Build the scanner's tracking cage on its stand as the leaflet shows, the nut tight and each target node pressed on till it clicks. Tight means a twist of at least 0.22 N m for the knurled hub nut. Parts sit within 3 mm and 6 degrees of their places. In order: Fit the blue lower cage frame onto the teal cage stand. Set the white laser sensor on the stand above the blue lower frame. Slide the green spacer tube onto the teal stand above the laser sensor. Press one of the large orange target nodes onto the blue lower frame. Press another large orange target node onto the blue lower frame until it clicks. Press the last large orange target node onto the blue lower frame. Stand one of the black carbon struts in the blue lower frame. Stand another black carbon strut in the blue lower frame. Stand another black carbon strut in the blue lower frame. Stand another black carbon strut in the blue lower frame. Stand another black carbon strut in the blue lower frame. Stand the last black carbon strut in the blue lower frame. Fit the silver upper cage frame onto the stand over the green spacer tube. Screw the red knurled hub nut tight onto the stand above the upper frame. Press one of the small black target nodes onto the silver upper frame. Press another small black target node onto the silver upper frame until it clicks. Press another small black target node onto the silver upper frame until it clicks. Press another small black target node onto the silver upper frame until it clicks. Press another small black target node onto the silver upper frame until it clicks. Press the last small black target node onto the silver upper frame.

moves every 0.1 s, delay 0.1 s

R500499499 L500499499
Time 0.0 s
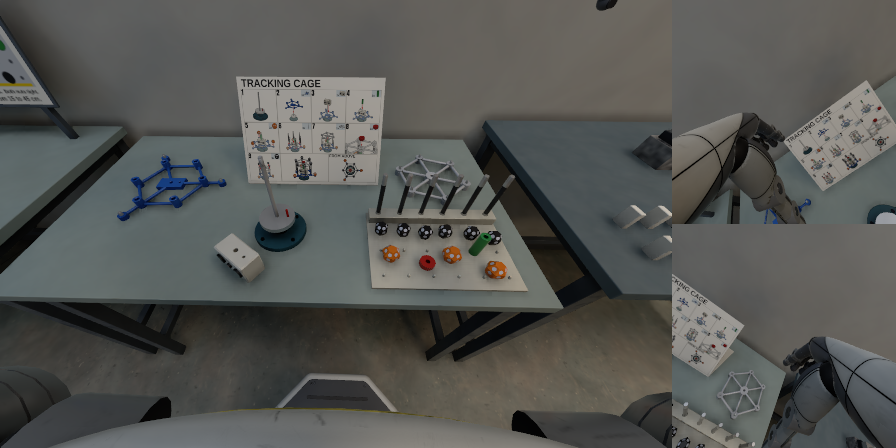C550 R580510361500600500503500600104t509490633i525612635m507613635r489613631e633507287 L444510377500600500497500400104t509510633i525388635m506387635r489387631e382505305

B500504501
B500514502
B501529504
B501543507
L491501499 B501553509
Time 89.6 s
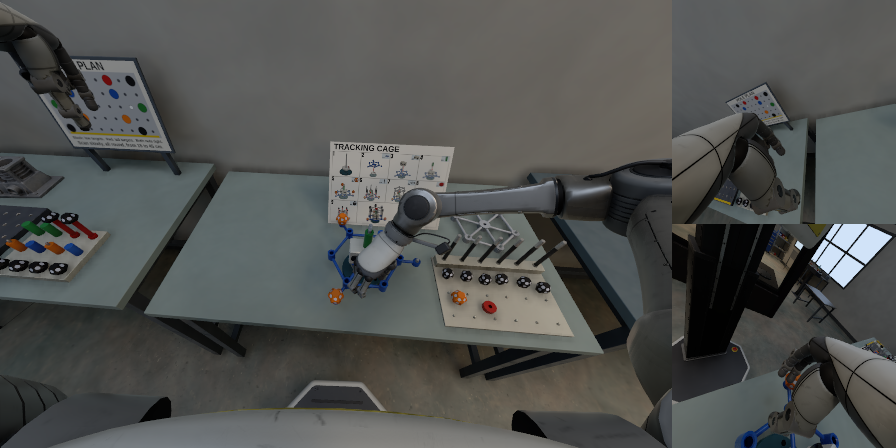C550 R530640318499600499418499443052t513517634i526585636m507585635r489543571e624561309 L401544347500600500546500411035t513484634i516413636m507453580r489457571e354515258

R555516502500489499500
R555516503500489499500
R555516503500490499500
R555515503500490499500
R555516502500490499500
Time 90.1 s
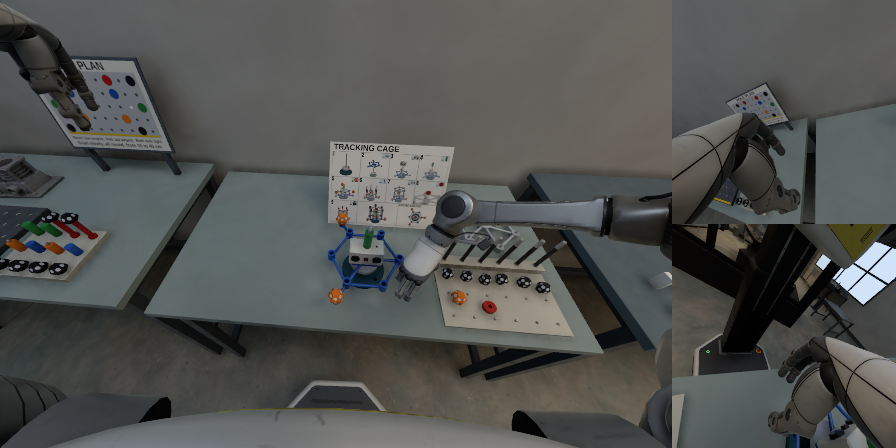C550 R558648319499600499430499429052t513517634i526585636m507585635r489543571e636562297 L401544347500600500546500411035t513484634i516413636m507453580r489457571e354515258

R555516502500490499500
R555516502500490499500
R554515502500490499500e508497489
R547513502500491499500e505497493
R539511502500493499500
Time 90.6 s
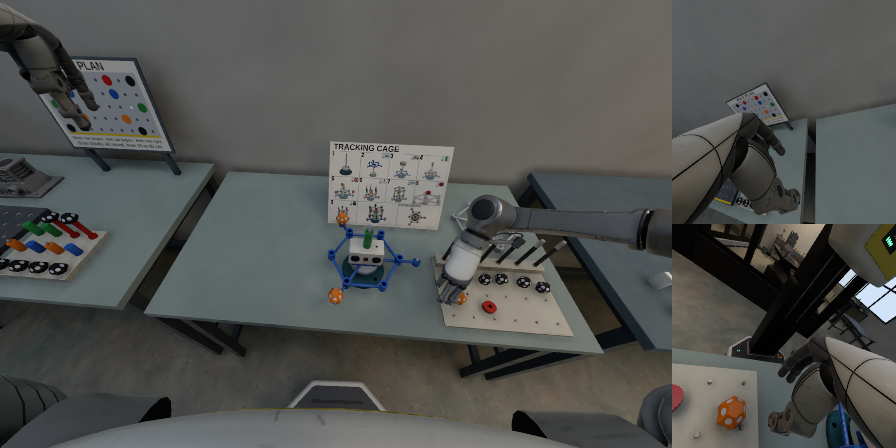C550 R584655321499600499443499418052t513517634i526585636m507585635r489543571e641561289 L401544347500600500546500411035t513484634i516413636m507453580r489457571e354515259

R528509500500495499500
R518506500501496499500
R510502500
R505500499500499499500
R502500499
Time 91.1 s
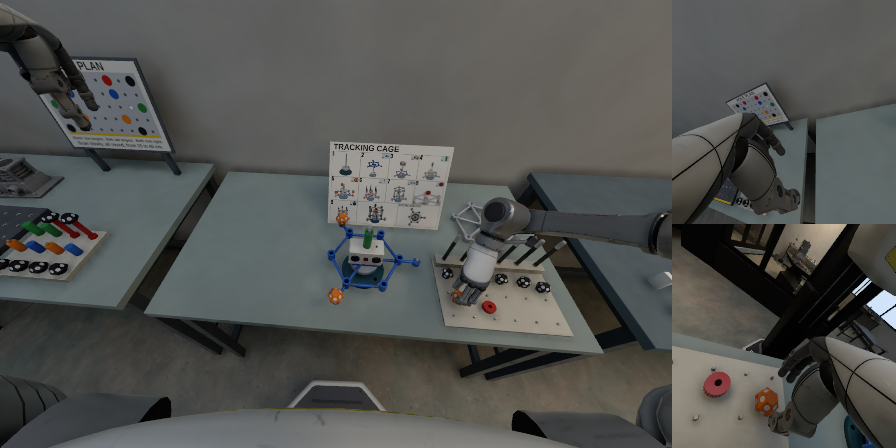C550 R593658321499600499448499415052t513517634i526585636m507585635r489543571e642561287 L401544347500600500546500411035t513484634i516413636m507453580r489457571e354515259

hold
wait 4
R499499499
hold
hold
hold
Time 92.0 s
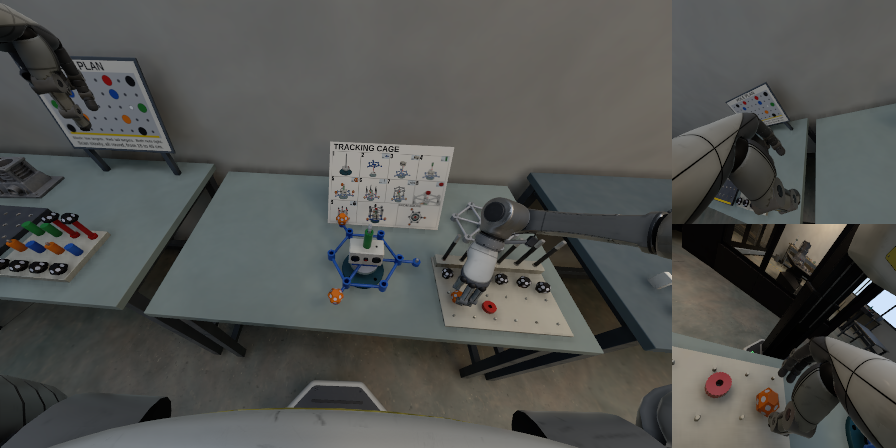C550 R593658321500600499448499415052t513517634i526585636m507585635r489543571e642561288 L401544347500600500546500411035t513484634i516413636m507453580r489457571e354515259

R499506499
R499513498501500500500
R499519498
R500519498
R500516498
R500510499
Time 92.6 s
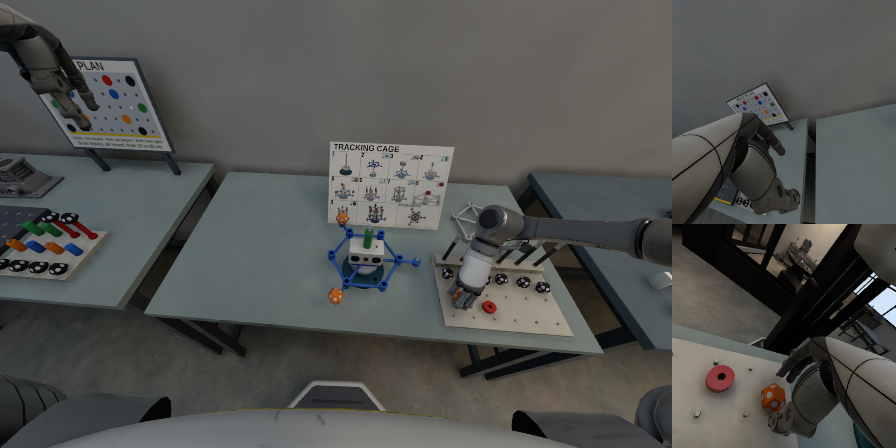C550 R593666321500600500448500415052t513517634i526585636m507585635r489543571e640566289 L401544347500600500546500411035t513484634i516413636m507453580r489457571e354515259

R499505499
R500502499
hold
hold
hold
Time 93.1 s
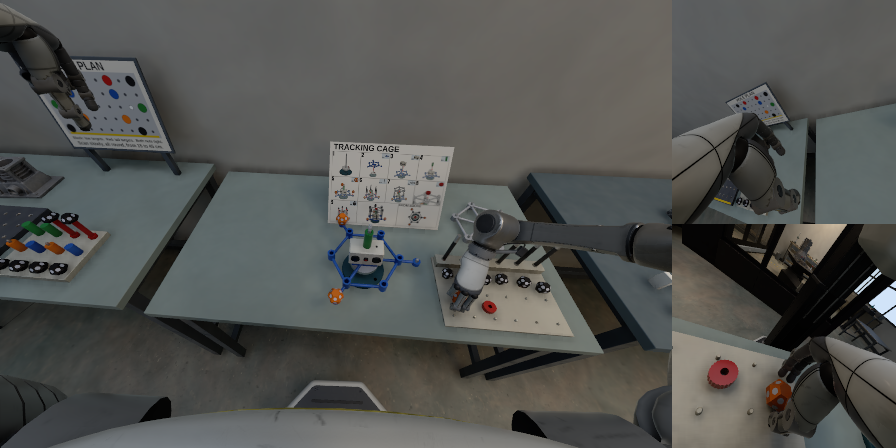C550 R593668321500600500448500415052t513517634i526585636m507585635r489543571e640567289 L401544347500600500546500411035t513484634i516413636m507453580r489457571e354515259

Rt500503500i500496500m500496500
Rt501505500i500495500m500495500
Ri500495500m500495500
Rt501504500i500494500m500495500
Rt500503500i500494500m500495500
Rt500503500i500494500m500495500
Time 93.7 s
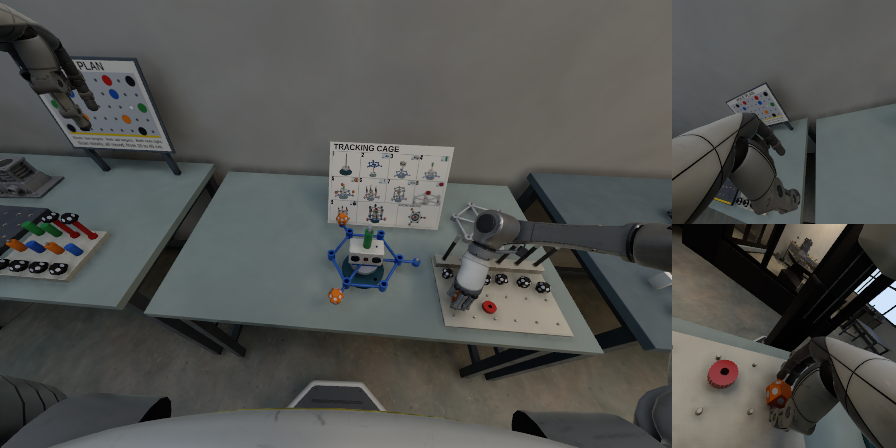C550 R593668321500600500448500415038t514523634i526576636m507577635r489543571e640567289 L401544347500600500546500411035t513484634i516413636m507453580r489457571e354515259

Rt500503500i500494500m500495500
Rt500499500i500499500m500498500
R500500499t501516497i499492498m500493498r500500499
Rt503534490i498484495m499486494r500500497
Rt505546481i497477492m499480490
Rt505544482m499480491r500500497
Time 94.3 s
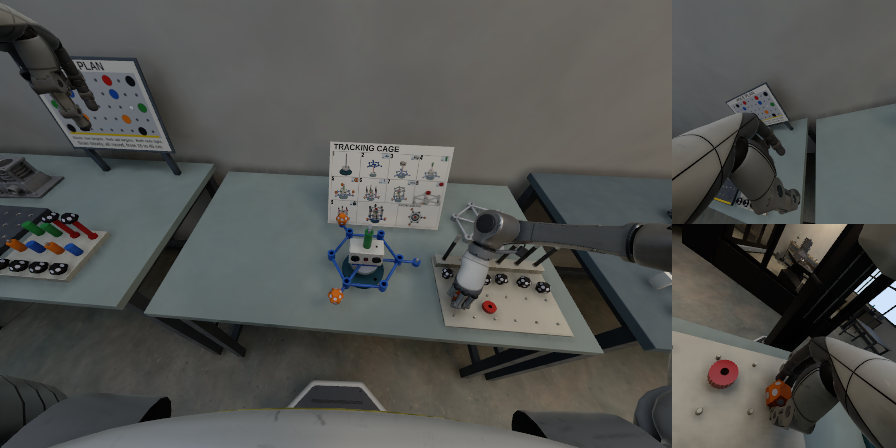C550 R593668321500600500448500415032t514525634i526573636m507573635r489544569e640567289 L401544347500600500546500411035t513484634i516413636m507453580r489457571e354515259

R500495499500501500500t505545481i497475491m499478490r500500497
R500487499t505544481r500500497
R497477502500502500500t505544481r500500497
R492467506500504500500t505545481r500501497
R484463513500509500500t505545481r500501497
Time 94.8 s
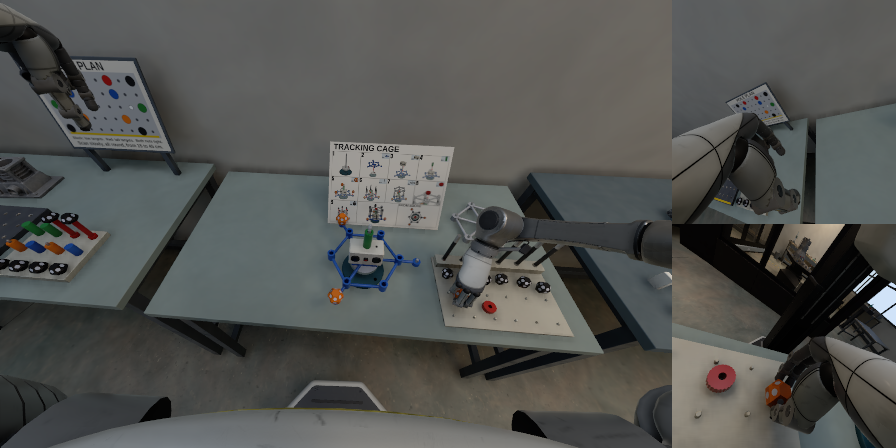C550 R592662322500600500446500416031t514525634i527572635m508573635r489544564e641563288 L401544347500600500546500411035t513484634i516413636m507453580r489457571e354515259

R475466519500514500500t506545480r500501497
R471474522500516500500t506545480r500501498
R474483520500514500500t506545480r500501499
R479490517500512501500t506545480r500502499
R484493513500510501500t506545481
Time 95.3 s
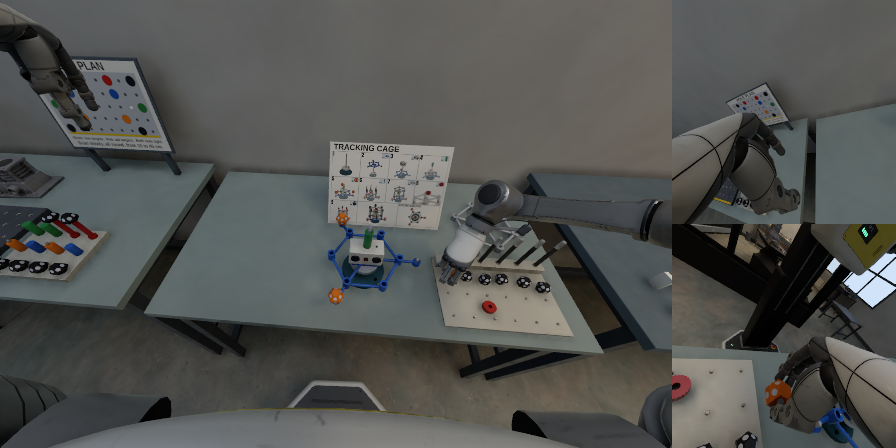C550 R580648332501600500428500431031t514525634i527572635m508573635r489546561e639560292 L401544347500600500546500411035t513484634i516413636m507453580r489457571e354515259

R483494513500510500500t506545480
R477493517500512500500t506545480
R473493520500515501500t506545480e490501513
R474495521501515501500t506545480
R479498516501512500500t506545480
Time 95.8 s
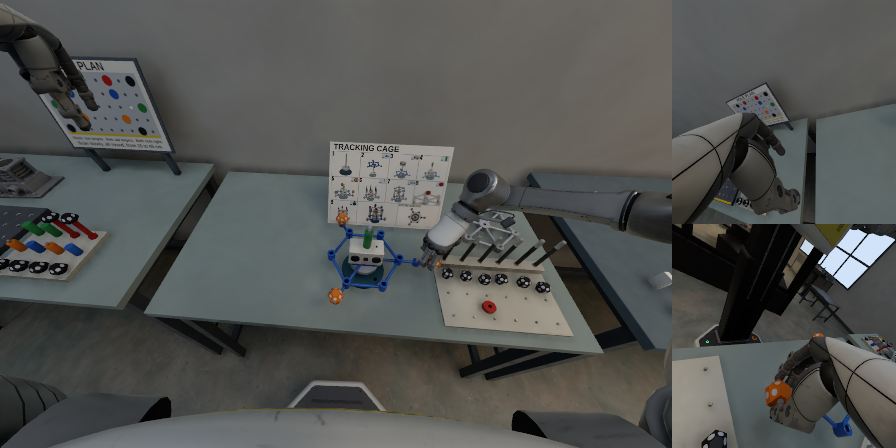C550 R569645341500600499414499448031t514525634i527572635m508573635r489547560e635560297 L401544347500600500546500411035t513484634i516413636m507453580r489457571e354515259

R487501511501508500500t506545480
R494503505t506545480
R498503501500502501500t506545480i495476491
Rt506545480m498478491
R500500499t506545480
